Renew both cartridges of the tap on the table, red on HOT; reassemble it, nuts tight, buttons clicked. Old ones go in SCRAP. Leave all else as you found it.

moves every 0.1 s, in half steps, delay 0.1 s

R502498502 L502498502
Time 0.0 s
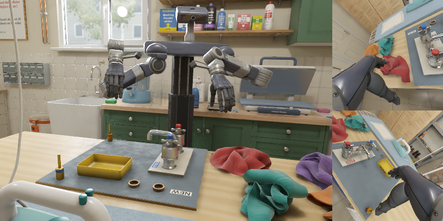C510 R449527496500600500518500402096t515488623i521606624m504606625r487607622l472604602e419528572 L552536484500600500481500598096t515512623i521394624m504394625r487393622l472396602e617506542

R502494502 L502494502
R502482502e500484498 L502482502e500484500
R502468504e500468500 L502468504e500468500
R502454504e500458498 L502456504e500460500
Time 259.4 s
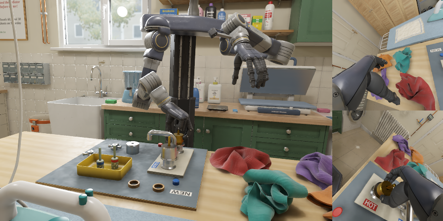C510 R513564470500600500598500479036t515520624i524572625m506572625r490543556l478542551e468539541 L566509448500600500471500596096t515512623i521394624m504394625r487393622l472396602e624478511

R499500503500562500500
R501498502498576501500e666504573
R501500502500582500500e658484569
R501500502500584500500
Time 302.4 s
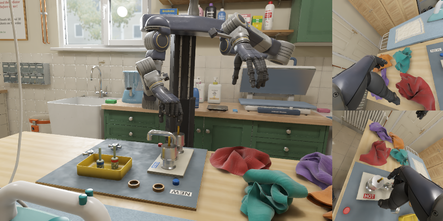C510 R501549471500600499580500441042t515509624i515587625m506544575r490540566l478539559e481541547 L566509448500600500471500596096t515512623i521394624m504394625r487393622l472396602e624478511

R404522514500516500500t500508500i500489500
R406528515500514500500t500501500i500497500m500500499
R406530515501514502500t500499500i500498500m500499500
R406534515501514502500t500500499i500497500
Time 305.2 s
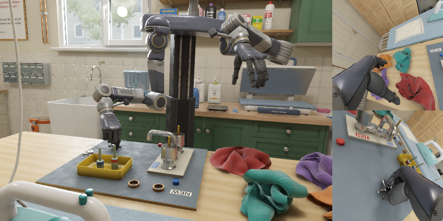C510 R447579478500600500554500416009t515529624i515562625m506544574r490540565l478539559e486541548 L565509448500600500471500596096t515512623i521394624m504394625r487393622l472396602e624478511

R505480503m500500497r500500497
R513462500t502517495i503484495m500500497r500500497l501501498
R537450497m500500497l501500498
R565444494t501516495i503483494m500500497r500500497l500500498
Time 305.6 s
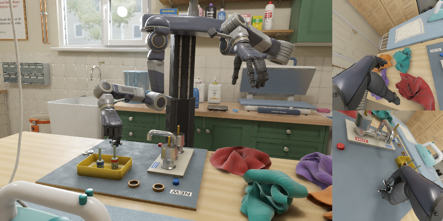C510 R449574478500600500553500415007t515530624i516561625m506544570r490540561l479540556e486541548 L565509448500600500471500596096t515512623i521394624m504394625r487393622l472396602e624478511

R584444492500502500500m500500497l500500498
R592448492m500500497r500501497l500500498
R594450491
R593452489t501517495m500500497r500501498l500501498
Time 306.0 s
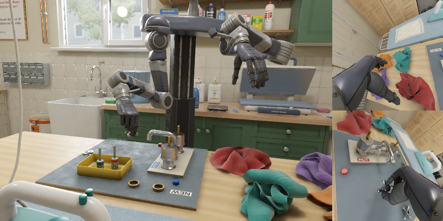C510 R468562476500600500553500415007t515530624i516561625m506544566r490541558l479540553e493540551 L566509448500600500471500596096t515512623i521394624m504394625r487393622l472396602e624478511

R593456489
R596458491499502498500
R596458491m500501499r500501499l500501499
R595460489
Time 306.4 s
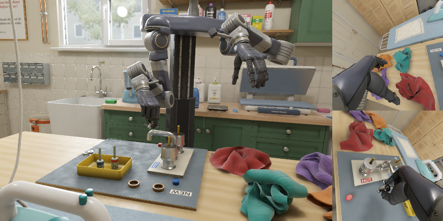C510 R489553473500600500552500415007t515530624i516561625m506544564r490541557l478541552e497540555 L566509448500600500471500596096t515512623i521394624m504394625r487393622l472396602e624478511

R593464489
R589468490500502500500r499501499
R569480493
R545490496
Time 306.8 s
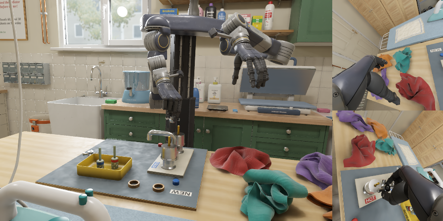C510 R508545470499600500552500414008t515530624i516561625m506545563r490542556l478542551e488541553 L566509448500600500471500596096t515512623i521394624m504394625r487393622l472396602e624478511

R523496499
hold
hold
hold
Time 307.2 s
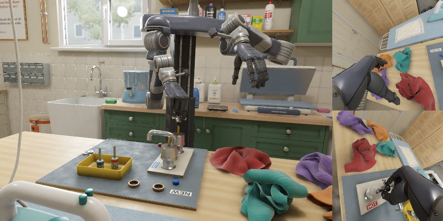C510 R513545470500600500551500414008t515530624i516561625m506545563r490543556l478542551e484541550 L566509448500600500471500596096t515512623i521394624m504394625r487393622l472396602e624478511

R499516503
R498530501
R499528503
R499518503
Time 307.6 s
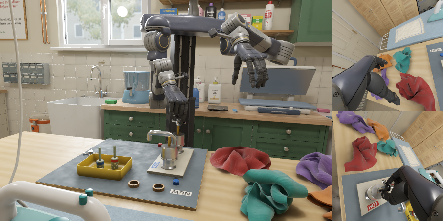C510 R512549469500600500551500414008t515530624i516561625m506545563r490543556l478542551e488541553 L566509448500600500471500596096t515512623i521394624m504394625r487393622l472396602e624478511

hold
R499502503
hold
hold
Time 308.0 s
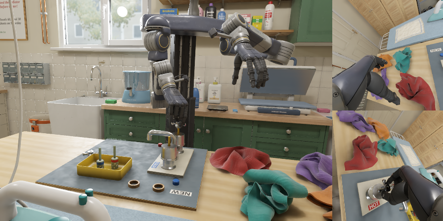C510 R512551469500600500551500414008t515530624i516561625m506545563r490543556l478542551e491540555 L566509448500600500471500596096t515512623i521394624m504394625r487393622l472396602e624478511

R501516502
R501532502
R499532503
R499522503
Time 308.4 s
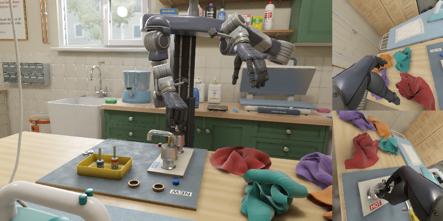C510 R512555469500600500551500414008t515530624i516561625m506545563r490543556l478542551e494539558 L566509448500600500471500596096t515512623i521394624m504394625r487393622l472396602e624478511

R501510502
R501502502
hold
hold
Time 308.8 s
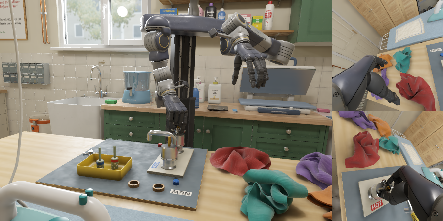C510 R512557469500600500551500414008t515530624i516561625m506545563r490543556l478542551e496539560 L566509448500600500471500596096t515512623i521394624m504394625r487393622l472396602e624478511

R499502503t500509498i501492498
Rt499500500i500499500
Rt500498500i500501500
R498496501t500497500i500503500
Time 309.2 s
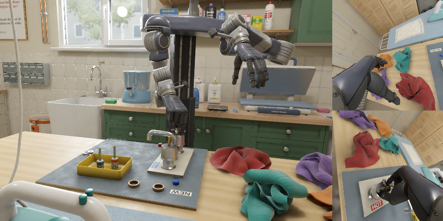C510 R512558470500600500551500414009t515529624i516562626m506545563r490543556l478542551e496539560 L566509448500600500471500596096t515512623i521394624m504394625r487393622l472396602e624478511

R498474501t501497500i500504500
R494452502500498500500t500493500i500509500m500500502r500499502l500499501
R470446499500494500500t500495500m500500504r500498506l501497503
R441452494500490500500m500500506r500499505l501498505
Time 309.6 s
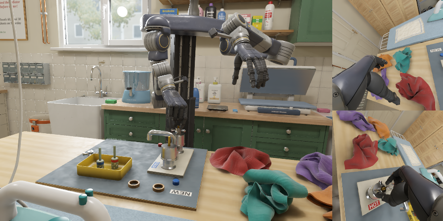C510 R511551469500600500552500415019t515523624i516569626m506545564r490542557l478541551e492540556 L566509448500600500471500596096t515512623i521394624m504394625r487393622l472396602e624478511

R415468489500486500500i499502500m500500506
R402486487499486498500m500500505r500500502l500500502
R397498487499486498500m500499505r500500502l500500502
R396506489500486500500m500500502r500500502e445494471
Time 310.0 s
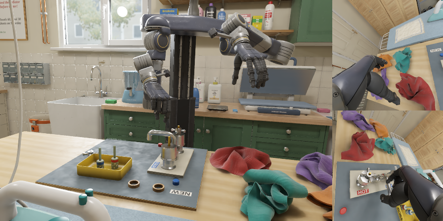C510 R492545466500600499560499420022t515521624i515572626m506545571r490541562l478539556e482541547 L566509448500600500471500596096t515512623i521394624m504394625r487393622l472396602e624478511

R396512489501486502500m500500502r500500502l501500502
R398516488501488502500m500500501r500500502
R401520485500488500500r500500502l501500502
R402524487500486500500
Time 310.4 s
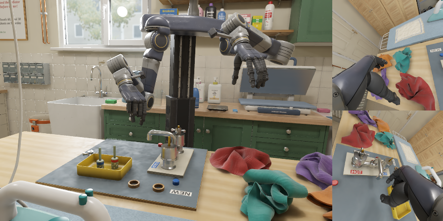C510 R470548463500600500568500427022t515521624i515572626m507544574r490541564l479539558e470539541 L565509448500600500471500596096t515512623i521394624m504394625r487393622l472396602e624478511

R402528487500486500500r500499501l500500501
R402532489500486500500
R406538488500486500500e445474484
R410544489499486503500e445472484
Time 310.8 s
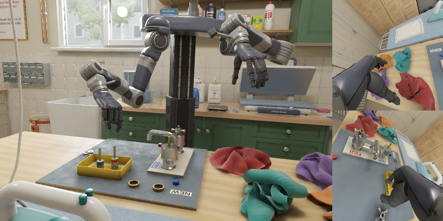C510 R448555460501600500576499435022t515521624i515572626m507544574r490540566l479539559e458535537 L565509447500600500471500596096t515512623i521394624m504394625r487393622l472396602e624478511

R417552491499488503500
R431558493500488500500
R456552495500490500500
R479538500499494503500
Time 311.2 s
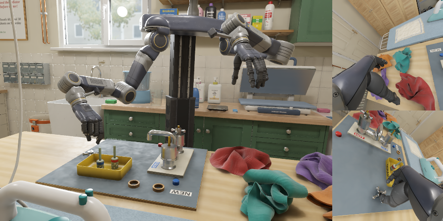C510 R430567458501600500582499442022t515521624i515572626m507544574r490540566l479539559e448529533 L565509448500600500471500596096t515512623i521394624m504394625r487393622l472396602e624478511

R494520502
hold
R503498503500500500500
hold
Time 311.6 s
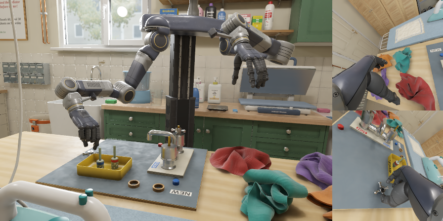C510 R429571457500600500583500444022t515521624i515572626m507544574r490540566l479539559e447529532 L565509448500600500471500596096t515512623i521394624m504394625r487393622l472396602e624478511

R501502502t500504500i500495500
R502518499t500505500i500494500
R502532499t500505500i500494500
R503532501t500504500i500494500
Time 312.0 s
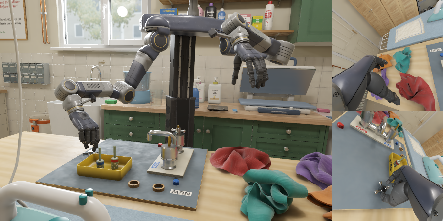C510 R429573457500600500583500444017t515524624i515569626m507544574r490540566l479539559e447529531 L565509448500600500471500596096t515512623i521394624m504394625r487393622l472396602e624478511

R503524503t500504500i501494500
R501512504t500504500i501493500
R501504502t500504500
R501500502t500503499i500495498
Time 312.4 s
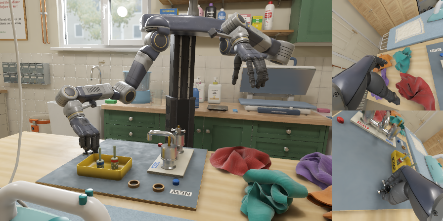C510 R429579457501600500583500444010t515528625i516563626m507544574r490540566l479539559e448529531 L565509447500600500471500596096t515512623i521394624m504394625r487393622l472396602e624478511

Rt500509497i501490496m500500498r500500498l500500498
Rt501515496i502485495m500500497r500500497l501500497
Rt501516495i502485495m500500497r500500497
Rt502516495i503484495m500500497r500500497l501501497
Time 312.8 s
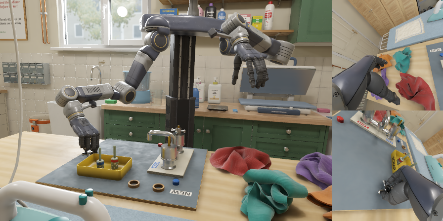C510 R429579457500600500583500444008t515529624i515560625m507544572r490540564l479539557e448529531 L565509447500600500471500596096t515512623i521394624m504394625r487393622l472396602e624478511

Rt502516495m500500497r500500497
Rt502516495i503484494m500500497r500500497l500500498
Ri502483494m500500497r500501497l500500498
Rm500500497l500501498
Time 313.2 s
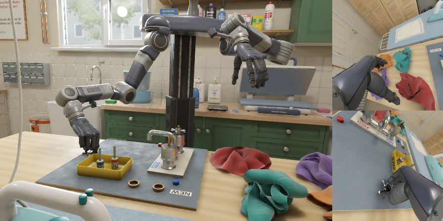C510 R429579457500600500583500444007t515530624i516560626m507544568r490540560l479540554e448529531 L565509448500600500471500596096t515512623i521394624m504394625r487393622l472396602e624478511

R503498503t502517495m500500497r500501497l500501498
Rm500500497l500501498
hold
Rm500501498r500501499l500501499
hold
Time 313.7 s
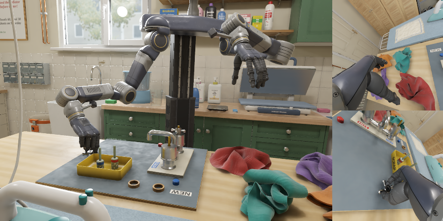C510 R429579457500600500583500444008t515530624i515560626m507545564r490541557l478541551e448529531 L565509448500600500471500596096t515512623i521394624m504394625r487393622l472396602e624478511

R503486501
R504468501r500502499
R522450495500504500500
R551440488500512500500
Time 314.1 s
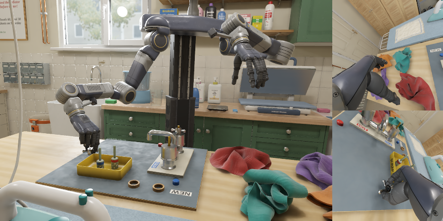C510 R430575457500600500583500444008t515530624i515560626m507545563r490543556l478542551e448529531 L565509447500600500471500596096t515512623i521394624m504394625r487393622l472396602e624478511

R574440481500514500500
R585446477500514500500
R590452473500516500500e525512500
R592456473500516500500e522510497
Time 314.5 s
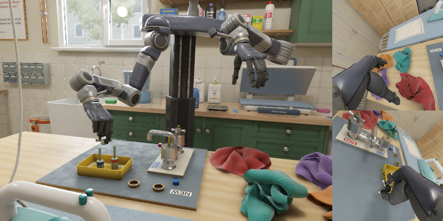C510 R444564453500600500577500436008t515530624i515560626m507545563r490544556l478542551e454532532 L565509448500600500471500596096t515512623i521394624m504394625r487393622l472396602e624478511

R593460475500516500500e523508493
R595462474499516498500
R596464472499516498500
R596466472500514500500
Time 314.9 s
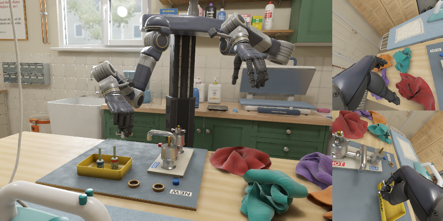C510 R466554445500600500568500426008t515530624i515560626m507545563r490544556l478542551e459534531 L565508447500600500471500596096t515512623i521394624m504394625r487393622l472396602e624478511

R597466473500514500500
R597468473500516500500
R597472473497516499500
R595474474497516499500
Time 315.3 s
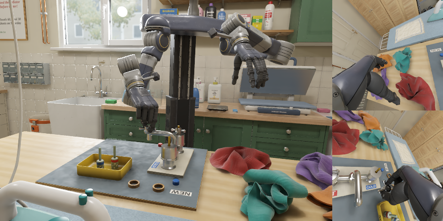C510 R487548439500600501559501419008t515530624i515560626m507545563r490544556l478542551e462534525 L565509447500600500471500596096t515512623i521394624m504394625r487393622l472396602e624478511

R579480477500514500500
R556490484500508500500
R533498492499504498500e499494484
hold
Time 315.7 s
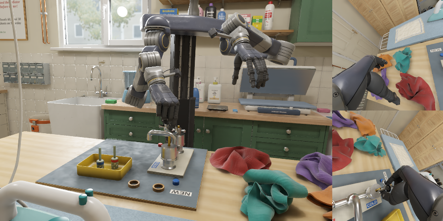C510 R503545434500600500552500415008t515530624i515560626m507545563r490544556l478542551e464532518 L566509447500600500471500596096t515512623i521394624m504394625r487393622l472396602e624478511

R501498502498502501500
hold
R501498504
hold
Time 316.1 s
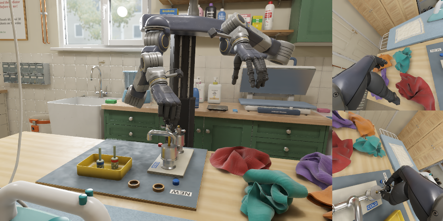C510 R503545433500600500551500414008t515530624i515560626m507545563r490544556l478542551e464532517 L565508448500600500471500596096t515512623i521394624m504394625r487393622l472396602e624478511

R501508504
R501522504496500501500
R501528504495500504500
R501522502
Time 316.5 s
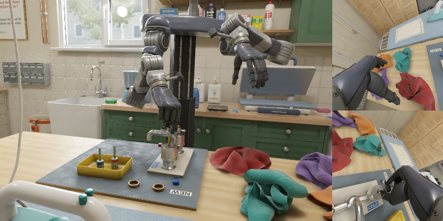C510 R504548434499600498551499414008t515530624i515560626m507545563r490544556l478542551e465533519 L565509447500600500471500596096t515512623i521394624m504394625r487393622l472396602e624478511

R501514502
hold
hold
hold
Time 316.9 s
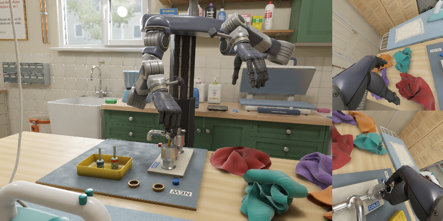C510 R504551433498600498551499414008t515530624i515560626m507545563r490544556l478542551e466534521 L565509448500600500471500596096t515512623i521394624m504394625r487393622l472396602e624478511

R501514504
R501532504
R501532502
R501522502
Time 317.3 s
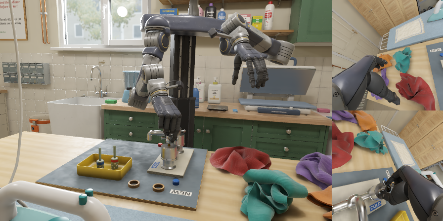C510 R504556434498600498551499414008t515530624i515560626m507545563r490544556l478542551e467535523 L565509448500600500471500596096t515512623i521394624m504394625r487393622l472396602e624478511

hold
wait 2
R501502502t501513497i502487496
Rt501504499i501496499
Rt500499500i500501500
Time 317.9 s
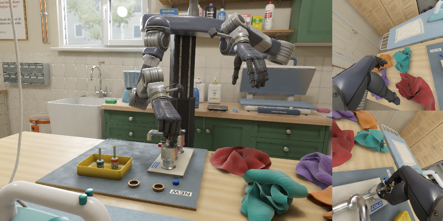C510 R504558433498600497551499414009t515529624i516561626m507545563r490544556l478542551e467536524 L566508448500600500471500596096t515512623i521394624m504394625r487393622l472396602e624478511

R501496502t500498500i500502500
R501476502500498500500t500497500i499503500
R502454499499496498500t500501500i500499500
R505448484500490500500t500496500i499504500m500500501
R507458464500482500500i500506500m500501503r500499502l500499501
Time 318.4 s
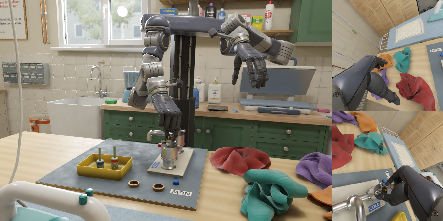C510 R504552433499600498553498415012t515527624i515563626m507545563r490544556l478542551e466535522 L565509448500600500471500596096t515512623i521394624m504394625r487393622l472396602e624478511

R513492441502476499500t500498500m500498506r500498506l501498505
R514526426502472499500m500496506r500498504l500499504
R515552428502470499500m499499506r500498506l500499503
R513570441499470498500m499500505r500499505l500499504
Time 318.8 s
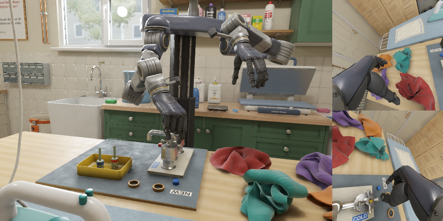C510 R506552419499600499568500427016t515524624i515569626m507543569r490541560l478540555e463526507 L565509447500600500471500596096t515512623i521394624m504394625r487393622l472396602e624478511

R508582460499470498500r500499505l501499504
R505582475500474500500m500500502r500500502
R503566489500480500500
R502544499499486498500
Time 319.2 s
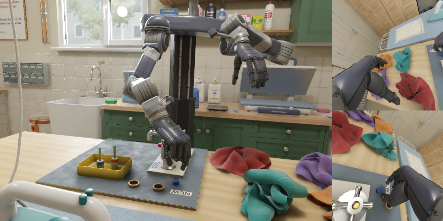C510 R508570410500600501582501443017t515525624i515570626m506543573r490540566l479539559e466521498 L565509448500600500471500596096t515512623i521394624m504394625r487393622l472396602e624478511

R501522502
R501506504498498501500
R501498504
Rr500500501
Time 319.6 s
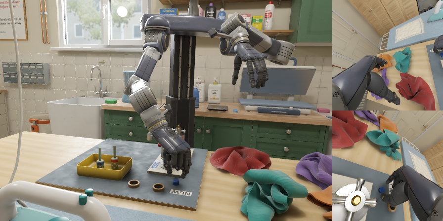C510 R508574410500600500585500447017t515525624i515570626m506543574r490540566l479539559e468520496 L565509448500600500471500596096t515512623i521394624m504394625r487393622l472396602e624478511

R501500502e496492495
R501514502
R499526503t500504500i500494499
R501526502t500505500i500493499
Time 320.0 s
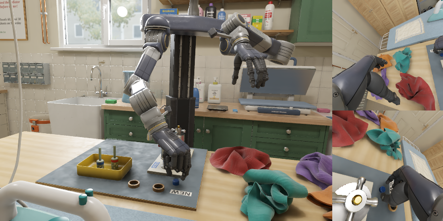C510 R508576410500600500585500447016t515525624i515569626m506543574r490540566l479539559e467519496 L565509448500600500471500596096t515512623i521394624m504394625r487393622l472396602e624478511

R501520502i500494500
R501510504t500504500i500496500
R501504504t499504500i500495500
Rt499501500i500496500
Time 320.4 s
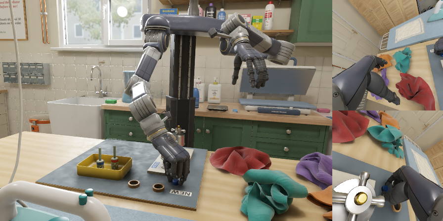C510 R508580410500600500585500447008t515530624i515563626m506543574r490540566l479539559e468520496 L565509448500600500471500596096t515512623i521394624m504394625r487393622l472396602e624478511

Rt501503499i501495499r500500499
Rt502509497i502490496m500500498r500500497l500501498
Rt502513496i502487495m500500497l501500497
R499496504m500500497r500500497l501500497
